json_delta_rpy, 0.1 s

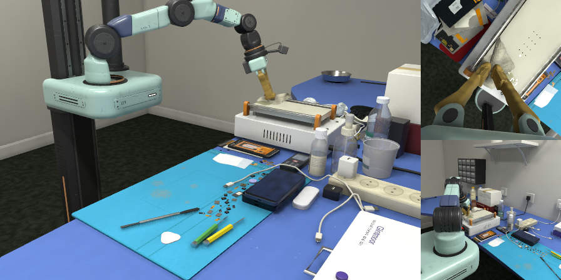R 364 377 121, 35 16 -92, 40 -91 0, 3. Camera 893 -691 407, -54 77 -35, 82 58 2

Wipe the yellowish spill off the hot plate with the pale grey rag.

{"arm": {"position": {"x": -3.2, "y": -6.3, "z": 0.2}, "rotation": {"roll": -0.2, "pitch": 0.3, "yaw": 0.0}, "grip": 0.05}}
